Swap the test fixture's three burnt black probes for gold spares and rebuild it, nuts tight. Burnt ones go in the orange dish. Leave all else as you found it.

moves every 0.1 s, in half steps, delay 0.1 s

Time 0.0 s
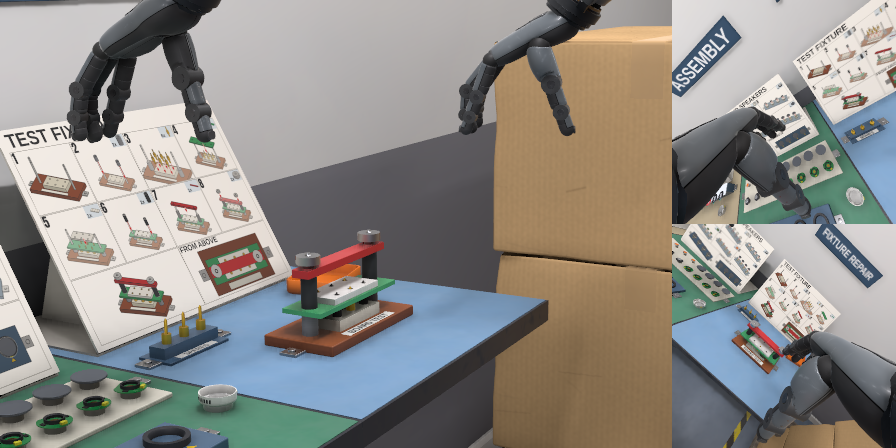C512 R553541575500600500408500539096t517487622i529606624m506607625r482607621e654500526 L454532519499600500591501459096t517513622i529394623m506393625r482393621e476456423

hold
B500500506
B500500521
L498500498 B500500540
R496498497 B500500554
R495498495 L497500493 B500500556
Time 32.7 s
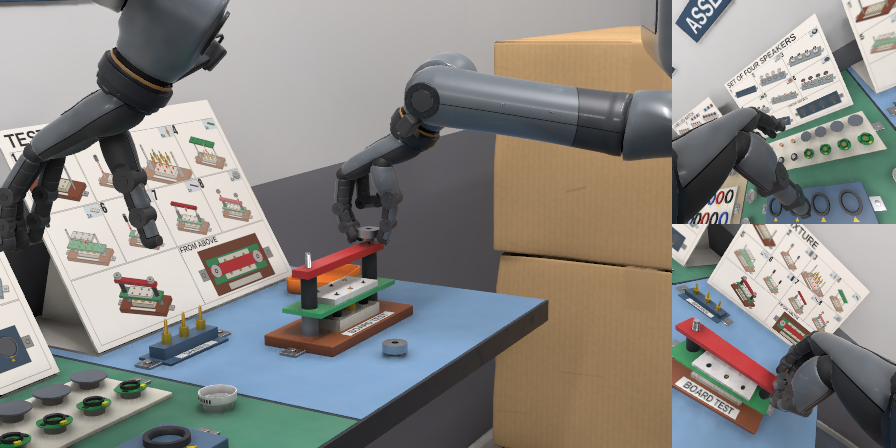C512 R508578602500600500414500552023t517525624i525565625m506564624r487540566e606537544 L444552491499600500598501478096t517513622i529394623m506393625r482393621e484476401

R500498498500496500500t504538484i499483493m500482492
R500498500502470500500t504533487i499485495m500484493r500500497
R498496500502442500500t503525492i499488496m500486495r500500497
R498496502500428500500t504528490i499486496m500485494
R498496502500426502500t504532488i499484495m500483493r500500497
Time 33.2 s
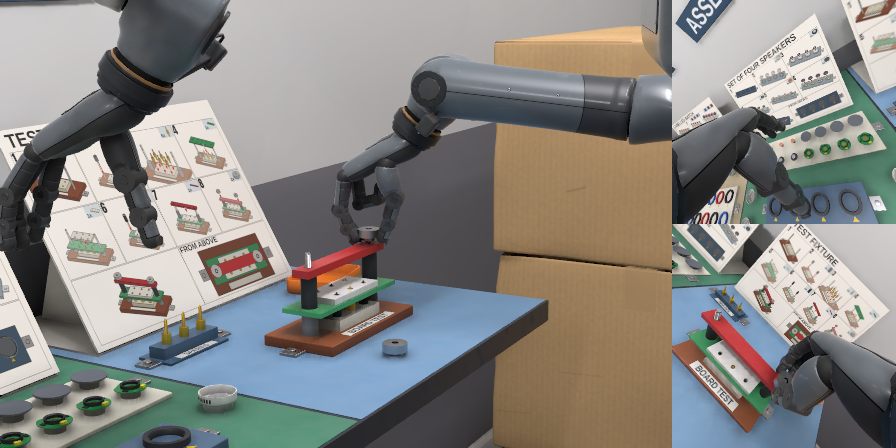C512 R509579601500600500402500518019t517528623i525565624m506563625r487541561e608530553 L444551491499600500598501478096t517513622i529394623m506393625r482393621e484476401

R498496500500426502500t504535485i499482494m500482492r500500497
R498498498500424500500i498481493m500484492
R499498494498424500500t501535485i498478492m500487493r500501497
R500498488498424500500i498477491m500490495
R503498480498422498500t506533486i498476492m500492497
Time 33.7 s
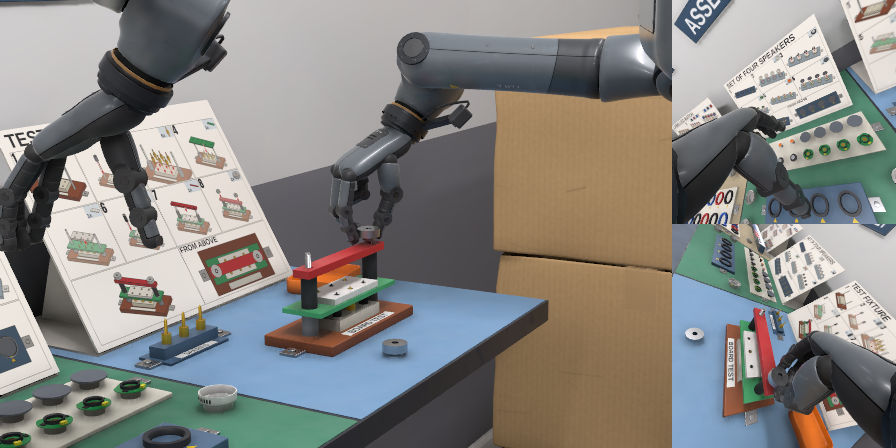C512 R507578604498600501413498452002t511539620i525567625m506550619r487541557e599521566 L443552492499600500598500478096t517513622i529394623m506393625r482393621e484476401

R510498477499428496500t509526488i498477492r500501499
R520496479499454496500m500490497
R526494488t508522489i499486495m500487495 L511492494
R529498497r500501500 L512492502
R528502501499502496500t509522489i499487495m500485494 L509494506
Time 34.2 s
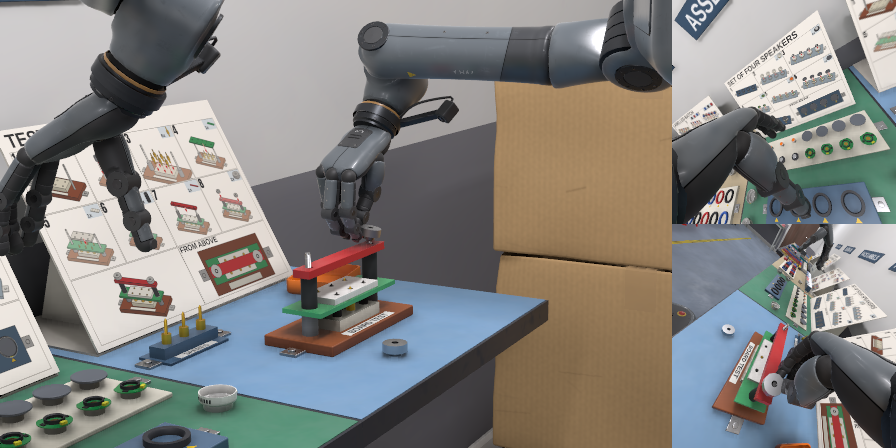C512 R505578601498600500435498424000t512547619i524555623m506554622r486542556e589518570 L443552490500600500598500479096t517513622i529394623m506393625r482393621e485476401

R528502501t509522488i499486494
R507496497500500502500i499485494m500483492 B500500500
hold
Rt508522488m500483491
Ri499488494 L506498501500502500500
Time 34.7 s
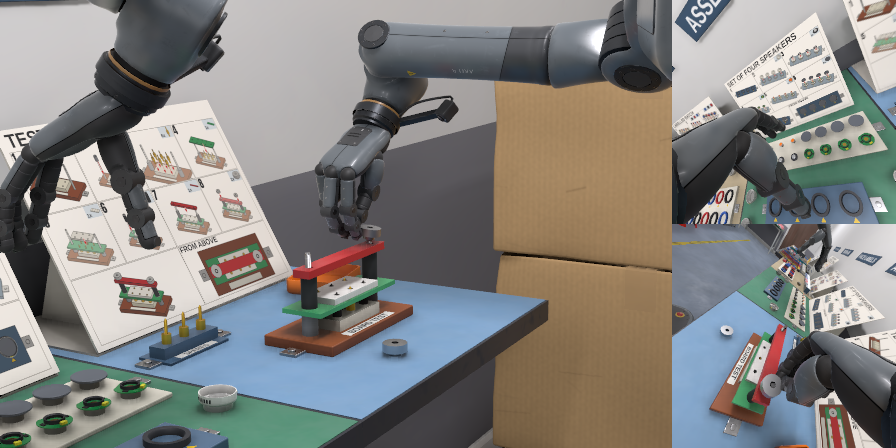C512 R504577601496600499435497424000t515550618i524551622m506554623r486543557e589518570 L444551490499600500598501479096t517513622i529394623m506393625r482393621e485476401

Rm500482491 L502500500
Ri499488494
R504500501500500500500
Rt504518489i499488495
R504500501t504518488i499489495
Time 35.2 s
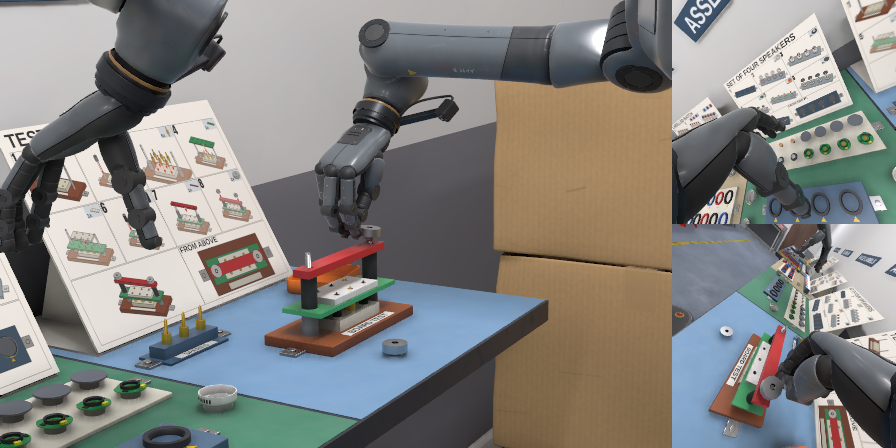C512 R504577601496600499435497424000t516550618i524551622m506553624r486543557e589518569 L444552491500600500598500478096t517513622i529394623m506393625r482393621e485476401

Ri499490495
Rt503518487m500484491
R502500500500500500500t503518487i499491496
Rt503517487i499492497m500485492
hold
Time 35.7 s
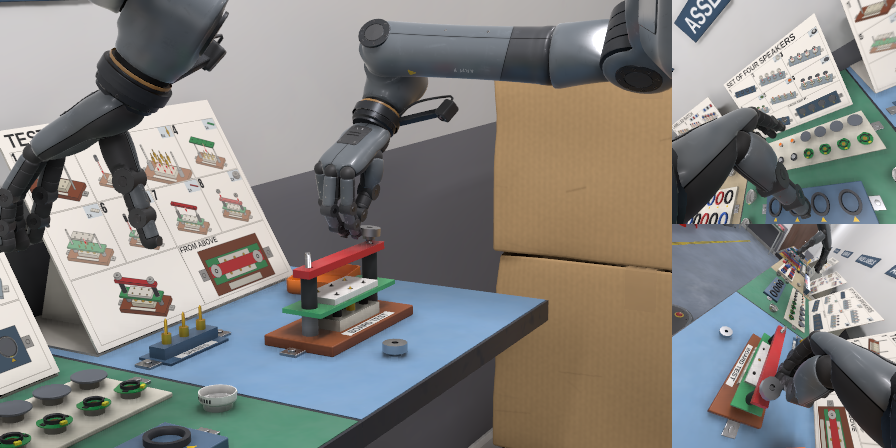C512 R504577601495600499435496424000t516549617i524549622m506552623r486543557e588518569 L444552491500600500598500478096t517513622i529394623m506393625r482393621e484476401

R502500500t502517487i499493497
Rt501516487i500494497
Rt500513489i500497499m500489494
Rt498496498i501511504m500503500r500498504
Rt497476503i502524506m500520503r500498507
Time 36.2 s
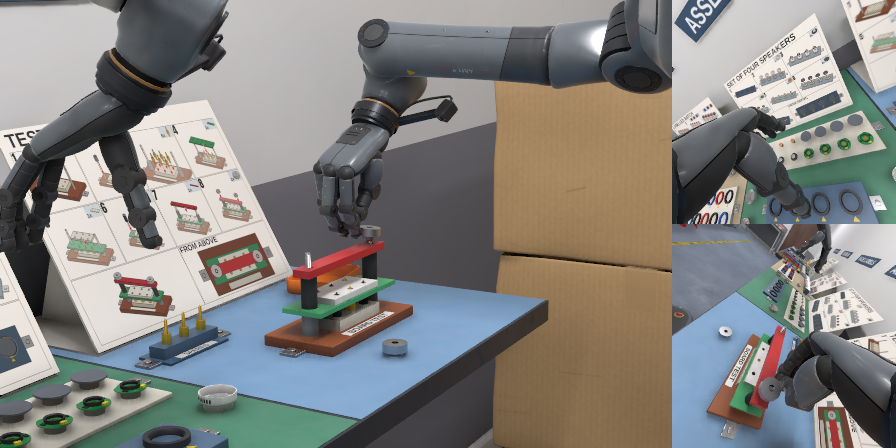C512 R504577600495600499435497424000t516547615i524549623m506551622r486543557e588518569 L444552490500600500598500478096t517513622i529394623m506393625r482393621e485476401

R504500501t496465505i503529506m500524504r500499507
R504500501i502522502m500524503r500500506
Rt501472505i501511499r500499504
Rt506483503m500505499r500499503 L502500502
Rt505495502i500501498
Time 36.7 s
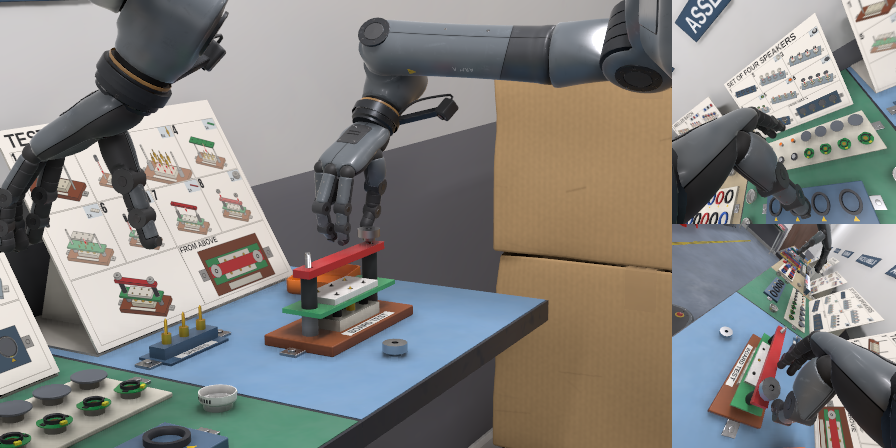C512 R504577601496600499435497424051t514510621i526579627m506578626r487540566e588518569 L444552491500600500598500478096t517513622i529394623m506393625r482393621e485476401

Rt502504501i500499498m500499499
Rt500507501i500499499
R498498498t500507501i500499500
Ri500499500
R506502501500504498500m500499500 L500498500
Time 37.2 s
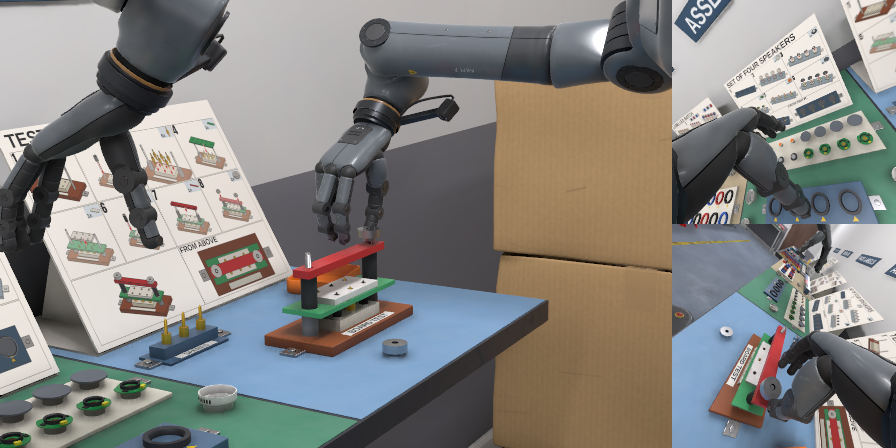C512 R504577601496600499435497424046t516514623i526578626m506577625r487540567e589518569 L444552491500600500598500478096t517513622i529394623m506393625r482393621e485476401

R522508504501510494500t501504500
R528510504501518494500t502504501i500499499
R516504503501526496500
R504500501498534500500t501501500
R502500500500538500500t500499500
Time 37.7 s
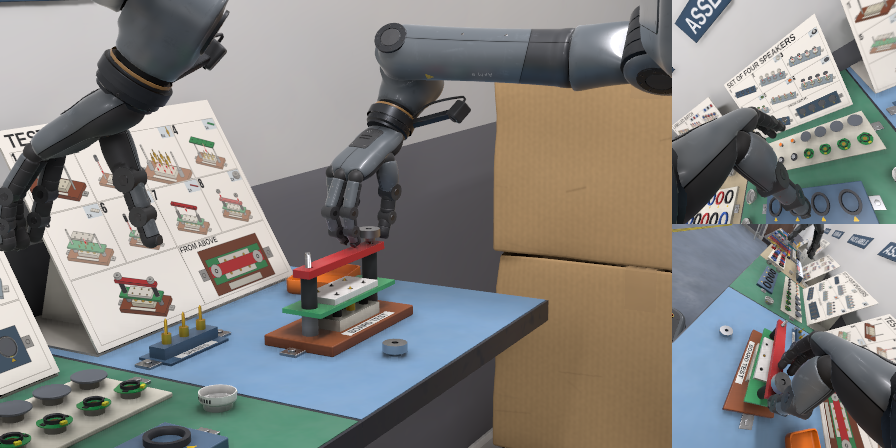C512 R508578601499600500421499438041t517519624i526576625m506576625r487540567e596519568 L444551490500600500598500478096t517513622i529394623m506393625r482393621e485476401

R502500500500538500500
R502498500500538500500
R502498500500538500500
R500500500500538500500 L502500500
R500500498500538500500
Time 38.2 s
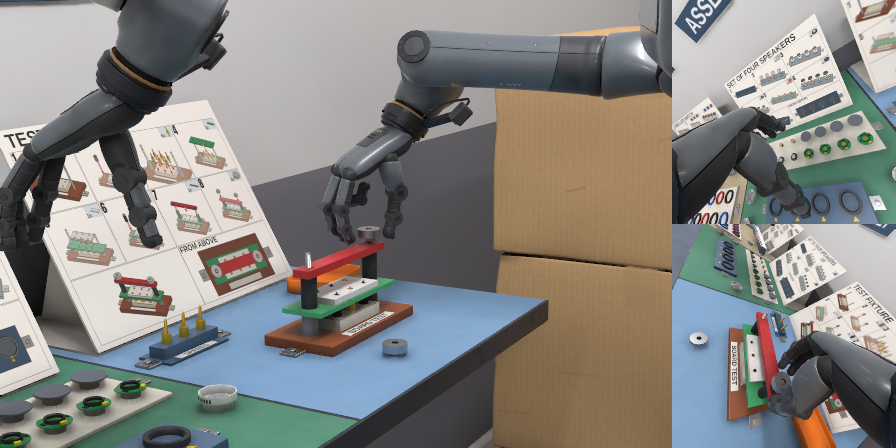C512 R509578602500600500404500471042t517518624i526576625m506576625r487540567e604522563 L444551491500600500598500478096t517513622i529394623m506393625r482393621e485476401

R500500500502538500500
R500500500502540500500
R500500498500540500500
R500500498500538500500
R500500500500538500500
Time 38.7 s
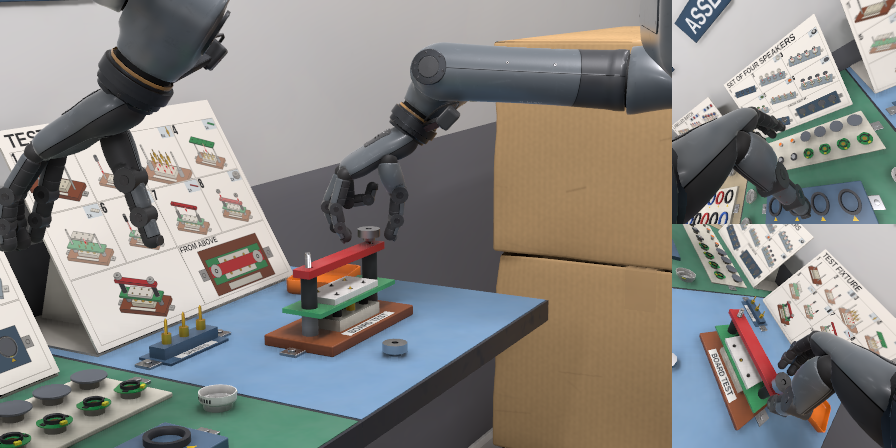C512 R509578602500600500400500508042t517518624i526576625m506576625r487540567e609526557 L444551491500600500598500478096t517513622i529394623m506393625r482393621e485476401

R500500500500538500500
R500500500500538500500
R500500498500538500500
R500498498502536500500
R500498500502530500500
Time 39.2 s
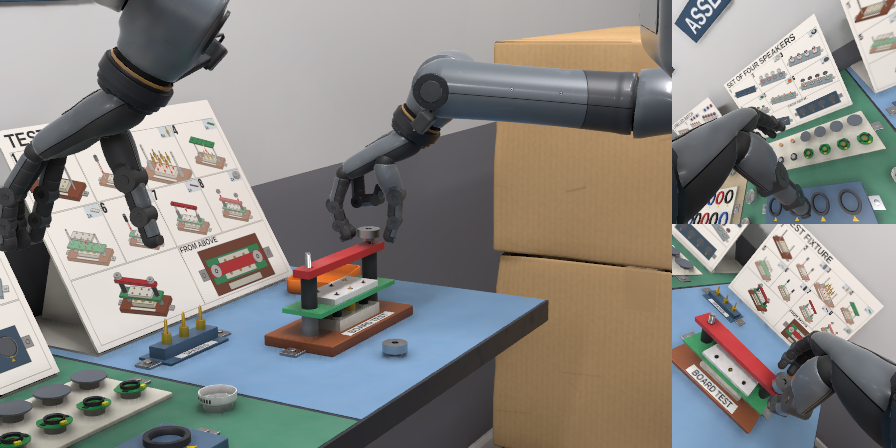C512 R509578602500600500410500543042t517518624i526576625m506576625r487540567e609532550 L444551491500600500598500478096t517513622i529394623m506393625r482393621e485476401

R500500500500522500500
R500502498500512500500
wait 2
R500500500500500500500
hold
R497500508
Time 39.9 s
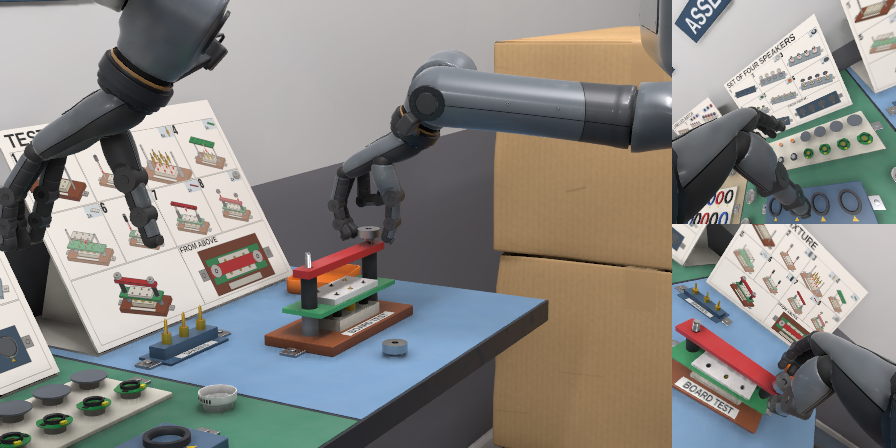C512 R509578601500600500415500552042t517518624i526576625m506576625r487540567e608535547 L444551491500600500598500478096t517513622i529394623m506393625r482393621e485476401

R492500525
R486500538
R479500541498500500500
R473498532t500503499
R461498516t501506499
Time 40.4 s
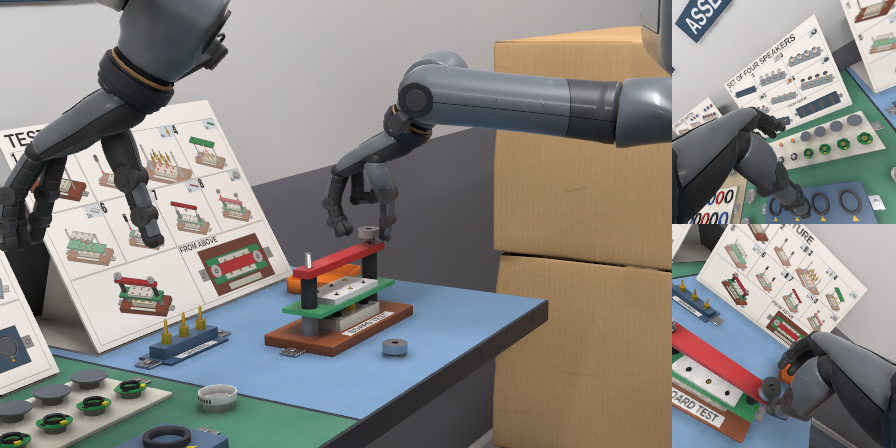C512 R505578609500600499415500552047t516512624i526576625m506576625r487540567e602533552 L444551491499600500598501478096t517513622i529394623m506393625r482393621e485476401

R456498495t501506499 L496502497
R466498474t502504500
R484500459t503501500
R505500456
R526502468t501497501 L504496501
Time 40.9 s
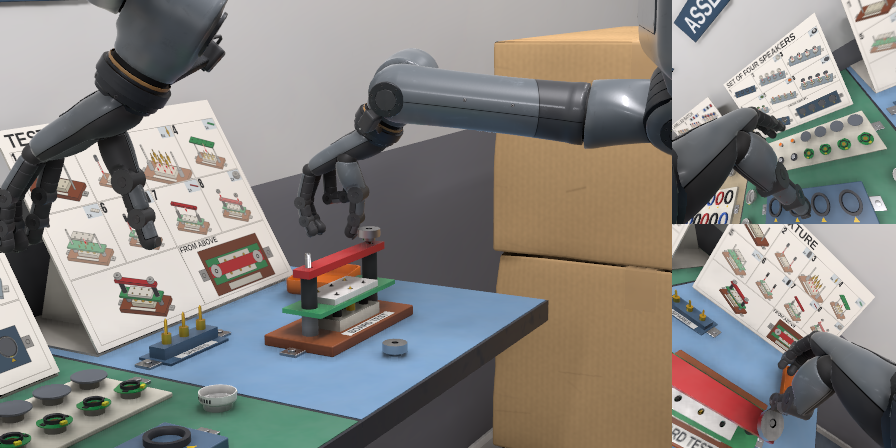C512 R497578605500600500415500552038t517522623i526576625m506576625r487540567e598535551 L443552490500600500598500478096t517513622i529394623m506393625r482393621e485476401

R541502484t500496501 L504498503
R543500507t499495501
R536500528t496496500
R518500539t495500500
R495500544t495504500 L499500504
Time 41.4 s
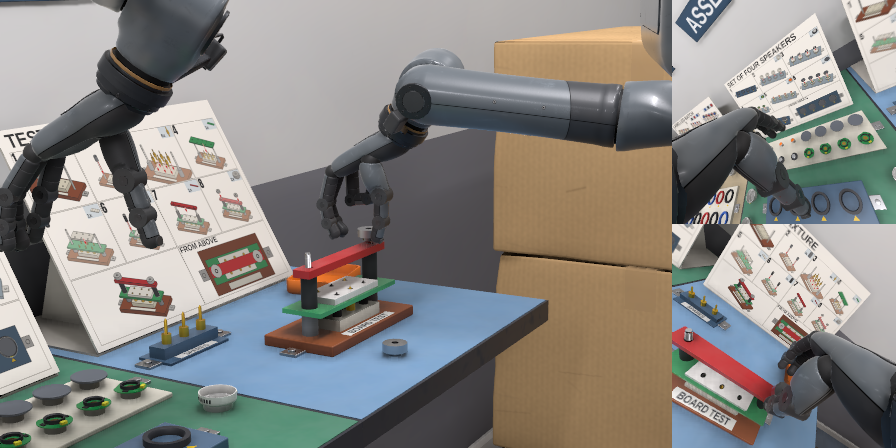C512 R507578605500600500415500553047t519512624i526576625m506576625r487540567e605534550 L444551490500600500598501478096t517513622i529394623m506393625r482393621e485476401

R474500534t498505500
R461500516
R459498493t501504499 L499500496
R466498474
R484500461t503500500 L501500496
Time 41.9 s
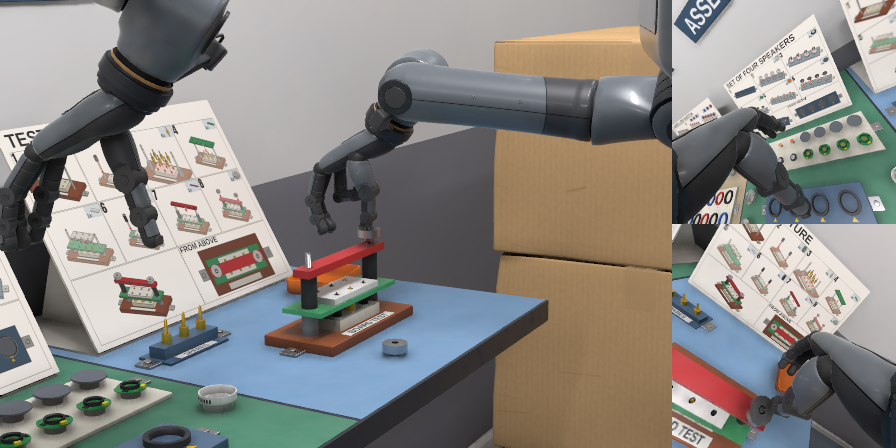C512 R499577609500600499415500552039t514520623i526576625m506576625r487540567e597534553 L444552491500600500598500478096t517513622i529394623m506393625r482393621e485476401

R507500459
R526500468t502496501
R541502484t500494501 L502498500
R543500507 L502498502
R538500528t497495500
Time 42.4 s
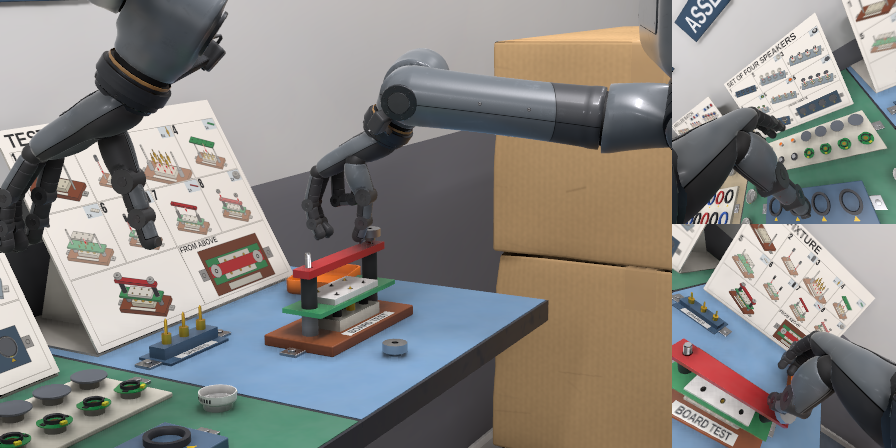C512 R503577601500600499415500552041t520518624i526576625m506576625r487540567e604535549 L443552490500600500598500478096t517513622i529394623m506393625r482393621e485476401

R520500542t496500499 L501500504
R497500544t496504499
R474500532t498505499
R461500514
R459498493t501504500 L499500494
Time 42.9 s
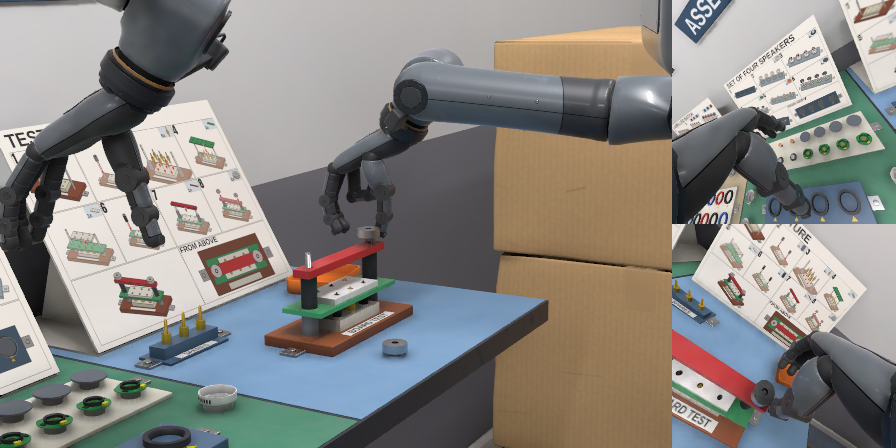C512 R503578611500600499415500552044t515516623i526576625m506576625r487540567e600533553 L444552491500600500598500478096t517513622i529394623m506393625r482393621e484476401

R468498474
R484500461t503501501
R507500459t503498501
R526500468t502496501
R541502484 L502498502
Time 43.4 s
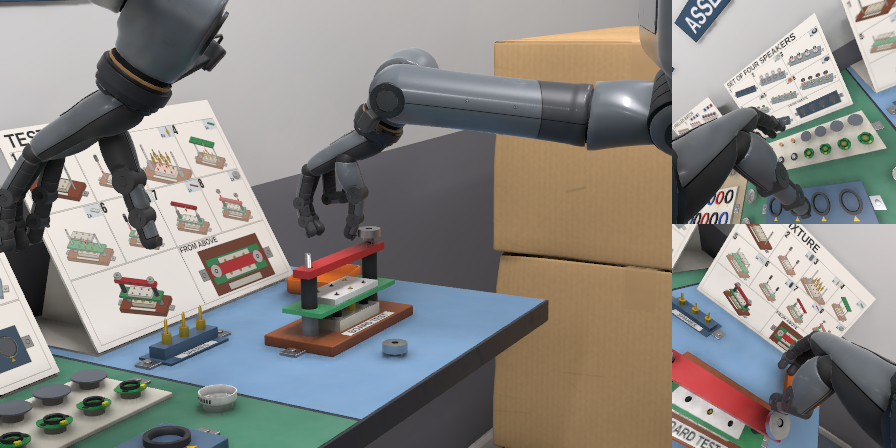C512 R498577603500600500415500552037t518522623i526576625m506576625r487540567e600535550 L443552490500600500598500478096t517513622i529394623m506393625r482393621e485476401

R544500505t499495500
R538500528t497495500
R520500542t496499500
R497500546t496504500
R474500532t498505500
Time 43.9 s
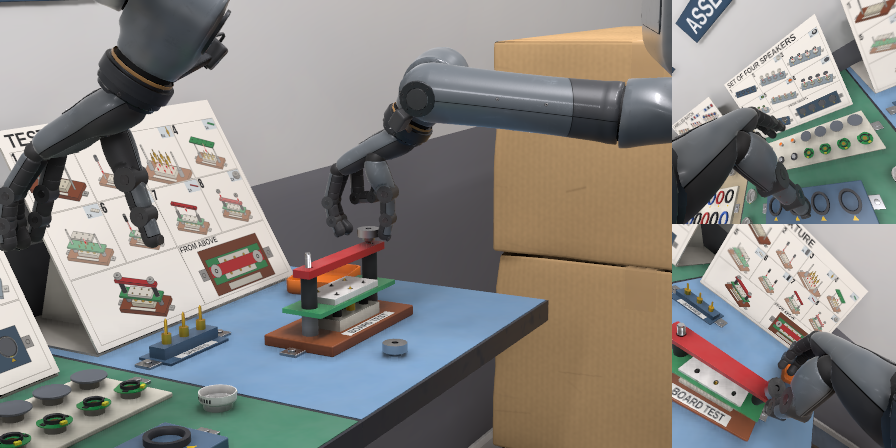C512 R507577607500600499415500552047t517513624i526576625m506576625r487540567e604533552 L444551491499600500598501478096t517513622i529394623m506393625r482393621e485476401

R461500514t499505499
R459498493t500504499 L499500496
R468498473t502503500
R484500463
R506500461t502498500
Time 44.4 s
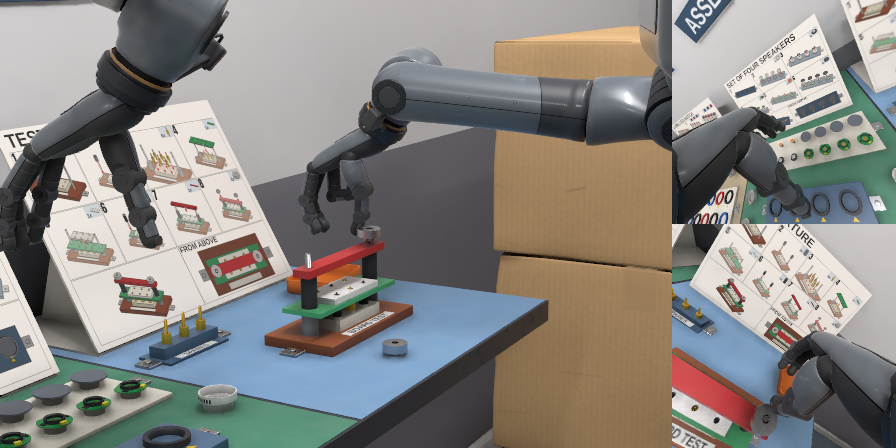C512 R497577607500600499415500552038t515521623i526576625m506576625r487540567e597534552 L443552491500600500598500478096t517513622i529394623m506393625r482393621e485476401

R526500468t502496500
R541502484
R544500505t499494501 L502500502
R538500526t496494501
R522500542 L501500504
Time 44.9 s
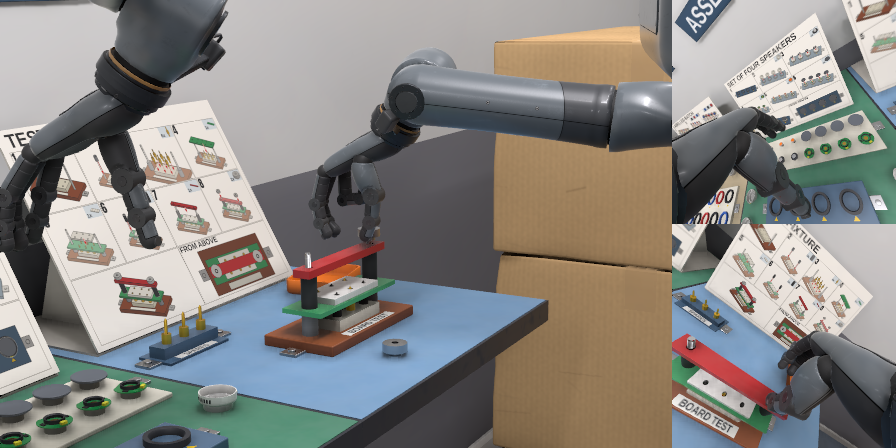C512 R505577602500600500415500552045t520515624i526576625m506576625r487540567e605534549 L444552490500600500598500478096t517513622i529394623m506393625r482393621e485476401

R497500546t496503500
R474500534t498504499
R461500514t499504499 L498500498
R459498493t500504499 L499500494
R468498474t502503500
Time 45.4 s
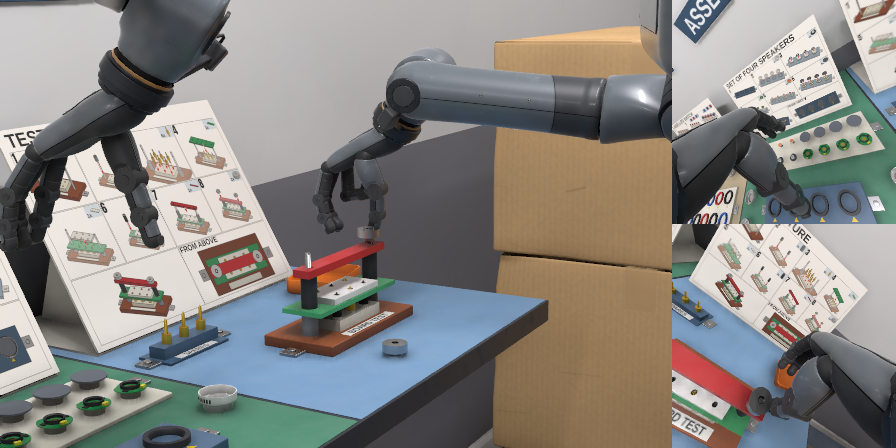C512 R501577611500600499415501552043t513517623i526576625m506576625r487540567e598533554 L444552491500600500598500478096t517513622i529394623m506393625r482393621e484476401

R484500461t504501501
R505500458
R526500468t503496501
R541502484 L502498500
R544502505t499495500 L502498502
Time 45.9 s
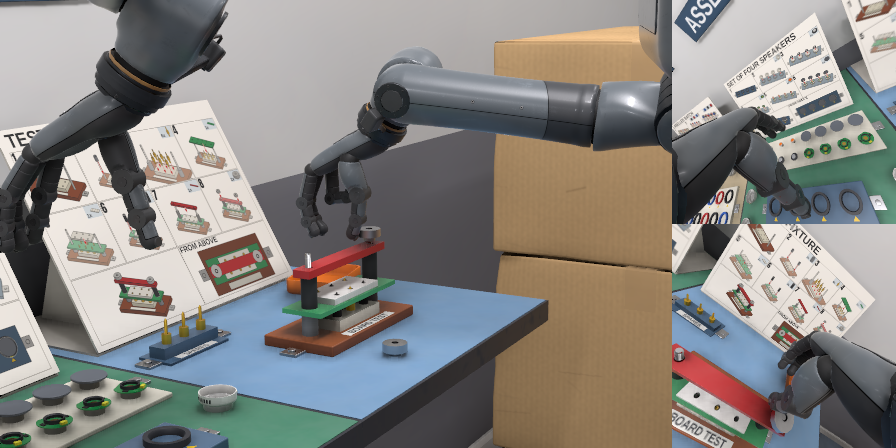C512 R500577602500600499415500552038t519521624i526576625m506576625r487540567e602535550 L443552490500600500598500478096t517513622i529394623m506393625r482393621e485476401

R538500526t497495500
R525500534t495499500 L501500504
hold
Rt497504500
Rt500503500 L498500498
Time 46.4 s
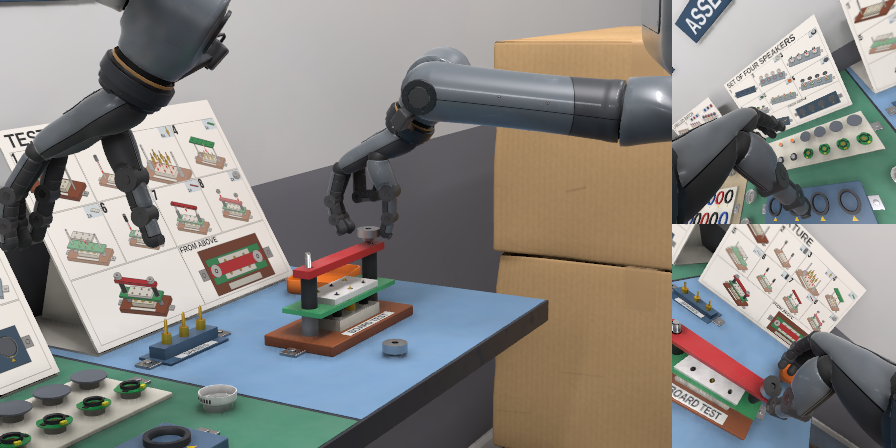C512 R507577606500600499415500552045t516514624i526576625m506576625r487540567e605533550 L444552491500600500598500478096t517513622i529394623m506393625r482393621e485476401

R498498498t501503500 L499498494
R498498498t502503499
Rt502504499 L500500500
hold
Rt502504500
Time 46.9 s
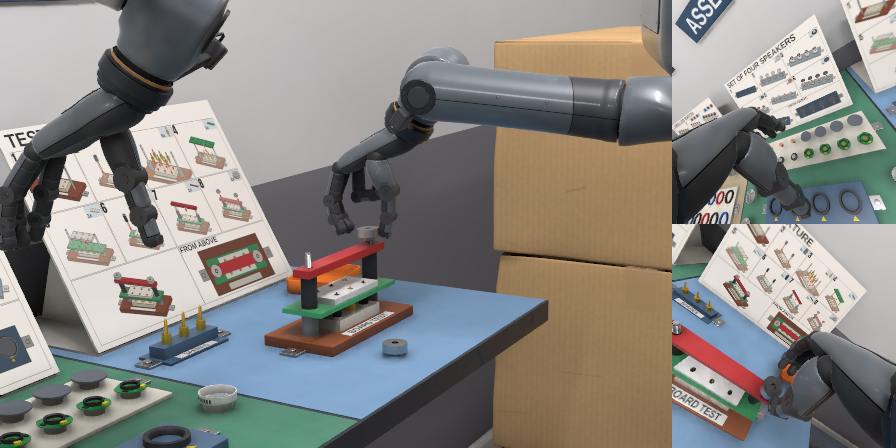C512 R507577606500600500415500552044t515516623i526576625m506576625r487540567e605533550 L444551491500600500598500478096t517513622i529394623m506393625r482393621e485476401

Rt502504500
R498498500t503505500
R492498513502508500500
R485498530502518500500
R473500528500524500500t503506500
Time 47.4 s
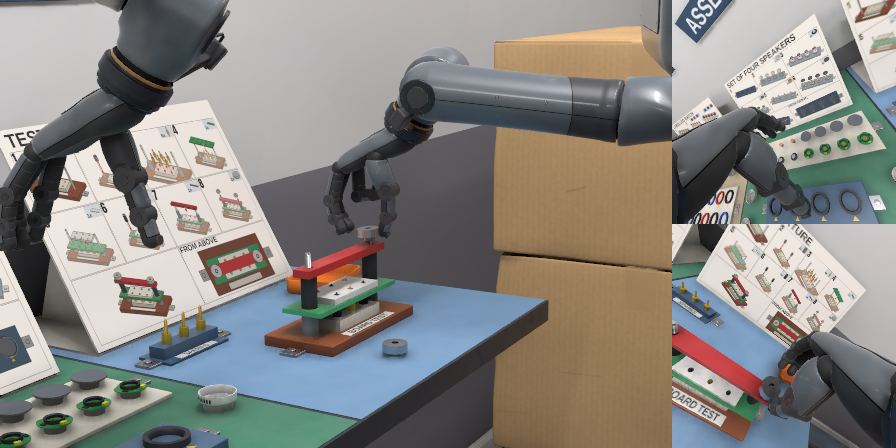C512 R506577608500600500417500556044t515516623i526576625m506576625r487540567e603534551 L444551490499600500598501478096t517513622i529394623m506393625r482393621e485476401

R465500517500526500500
R468500497500526500500t503503500
R477500482500526500500t501499500
R493500470500518500500t499497500 L502498500
R506500462t498496500
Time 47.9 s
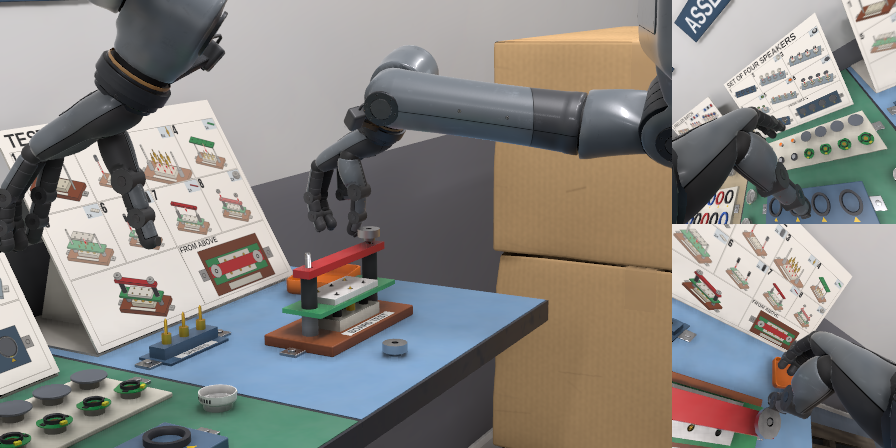C512 R499577609500600500432500573038t519521623i526576625m506576625r487540567e594538547 L443552490500600500598500478096t517513622i529394623m506393625r482393621e485476401

R520500463502502500500
R530502464t498496500 L502500500
R538500480 L502500500
R538500500t499500500i500499500m500498500
R527500506t500505500i500495500m500494500
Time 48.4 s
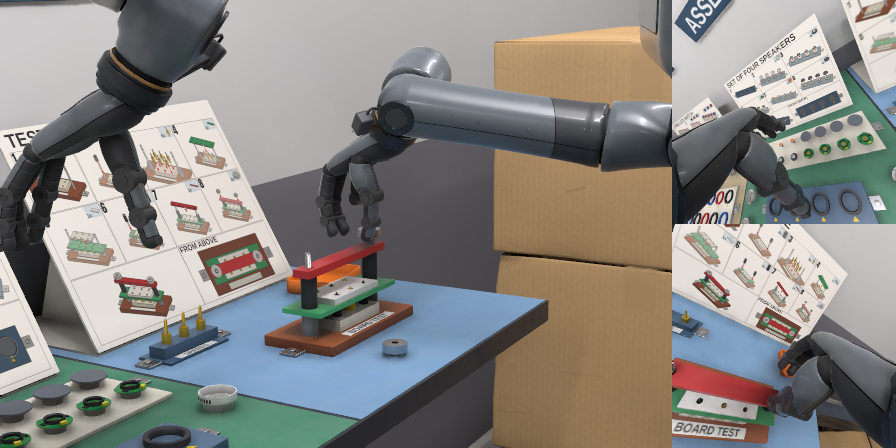C512 R506577601500600501433499574042t517517623i526576625m506576625r487540567e602539542 L444551491500600500598500478096t517513622i529394623m506393625r482393621e485476401

hold
R502500498i500495500m500494500
Rt500504500i500495500m500494500 L498500498
Ri500495500m500494500
R498500498t500503500i500495500m500494500 L500500498
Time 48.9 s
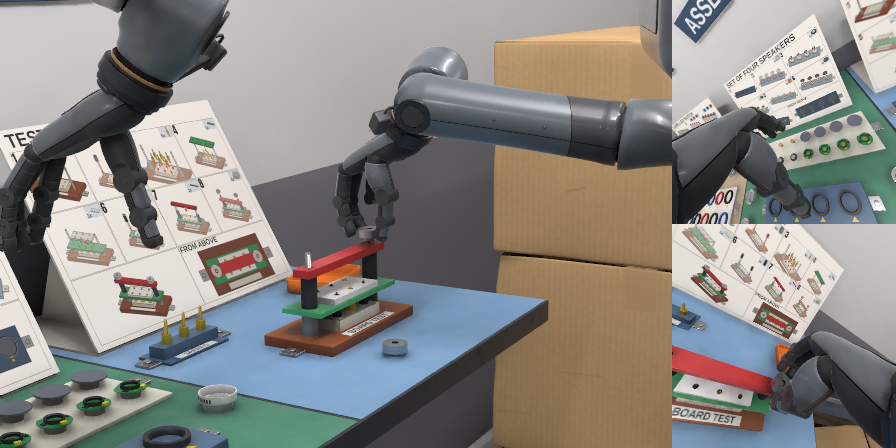C512 R508577602500600501433499574029t517523623i526569625m506568625r487540567e604539542 L444552491500600500598500478096t517513622i529394623m506393625r482393621e485476401

R498500500t500504500i500495500m500494500 L500500498
R498500500500498500500t500499500i500495500m500499499
R498500500500486500500i500495500m500500499
R500498500500472500500t500503500i500499500m500497499
R502498500500464500500t501510498i500499499m500495499r500500499 L502498502
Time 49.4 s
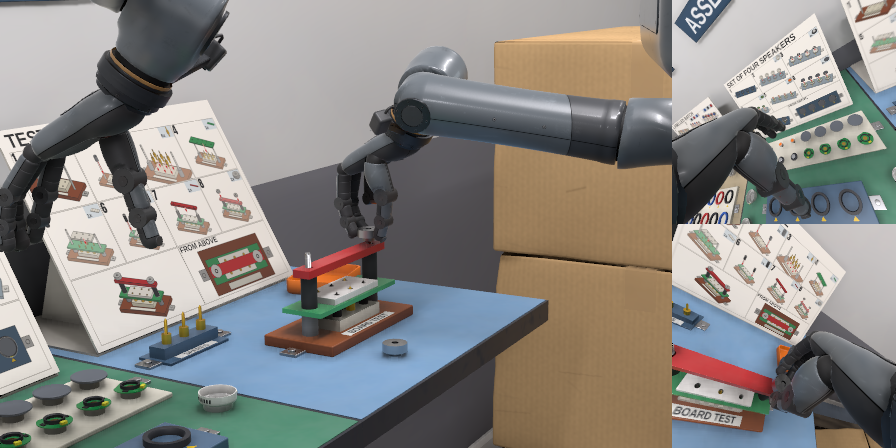C512 R508577601500600500428500569025t517522624i525563625m506564624r487540567e605537544 L444552490500600500598500478096t517513622i529394623m506393625r482393621e485476401

R502498500500462500500t501511498i500499499m500494499r500500497 L502498502
R502498502500474500500t501511498i500497499
Ri500496499m500493498r500500497
Rt500512497i500495498m500493497r500500497
Rt500511498i500496499r500500497
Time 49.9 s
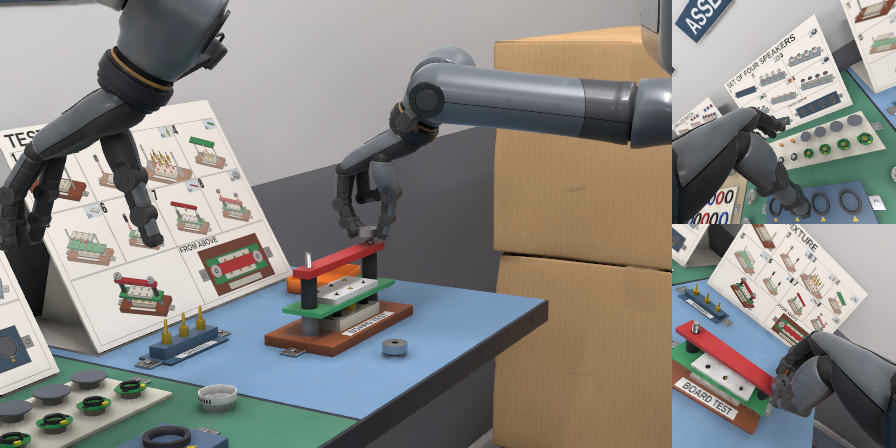C512 R508577602500600501414500551022t517524624i525563624m506563625r487540563e608534548 L444551491500600500598500478096t517513622i529394623m506393625r482393621e485476401

R500498500t500510498i500497499m500494497r500500497
R502486500r500500497
R502470500m500495498
R509464493r500501497
R519468483
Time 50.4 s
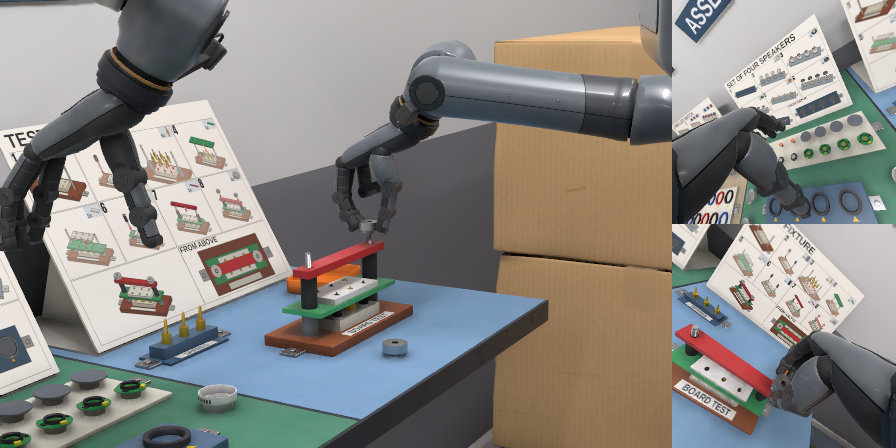C512 R508572602500600501414499552022t517524624i525563624m506563625r487540559e610533549 L444551491500600500598500478096t517513622i529394623m506393625r482393621e485476401

R542480468
R561494451
R568512446t500511497m500493497r500501499
R565530450t501513497i500496499
R551558460t501512497r500501499
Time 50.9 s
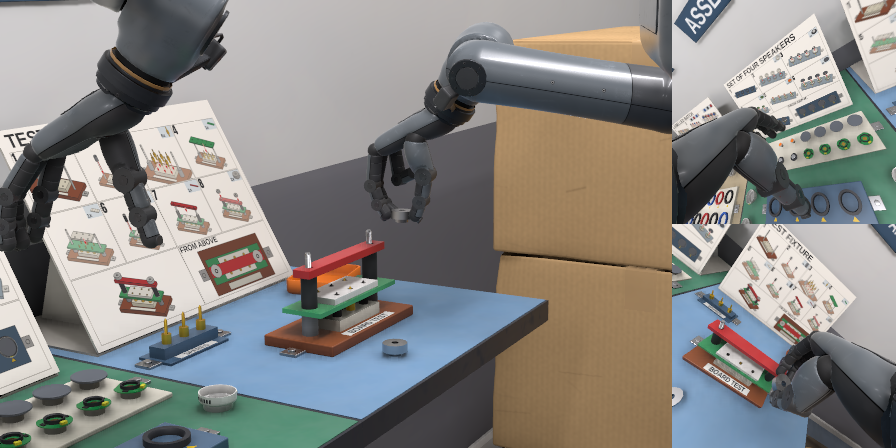C512 R522571591500600501415499552022t517525623i525563624m506563625r487542557e625531537 L444551491500600500598500478096t517513622i529394623m506393625r482393621e485476401

R537584470t501510498i500497499
R523598481
R512600490
R505584495t500510498
R503562496t500512497i500496499
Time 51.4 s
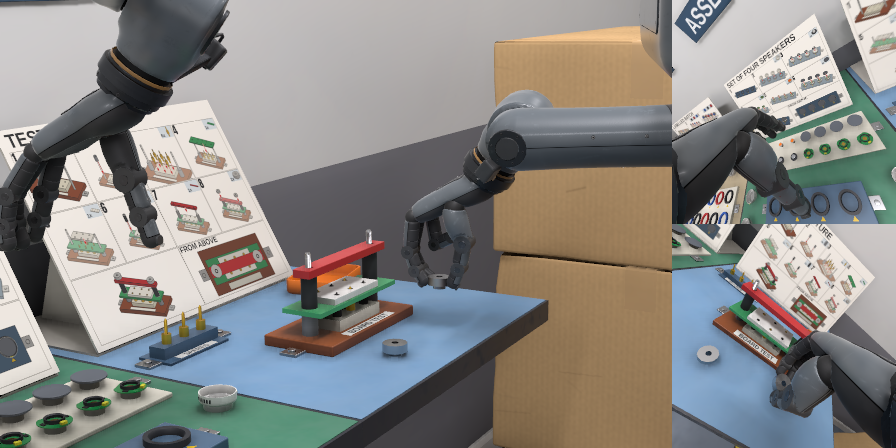C512 R530595585500600500415500552022t517525623i525563624m506563625r486543556e627534527 L444551491500600500598500478096t517513622i529394623m506393625r482393621e485476401

R500538498t500513497m500492497
R500520500t501512497
R500508500t501511498i500497500m500493498
Rt501509498
Rm500493497
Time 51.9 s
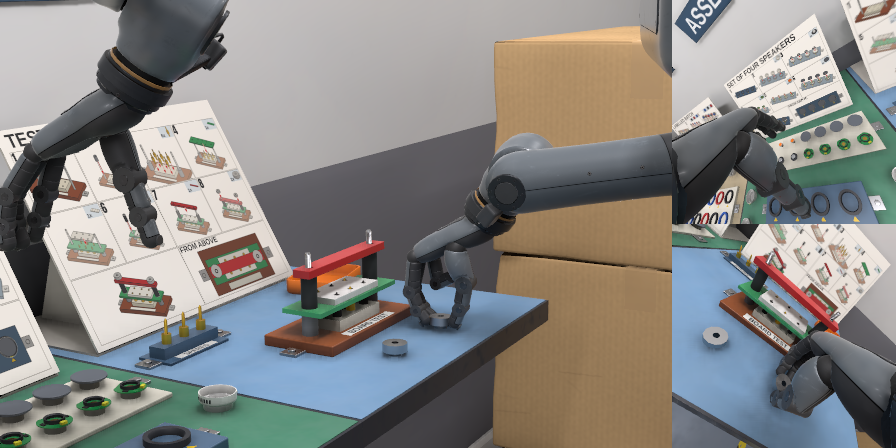C512 R530602585500600500414500552022t517525623i525563625m506563625r486543556e625536526 L444551491500600500598500478096t517513622i529394623m506393625r482393621e485476401

hold
hold
hold
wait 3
Rt500506499i500499499m500496498
Rt500501500i500499500m500499500
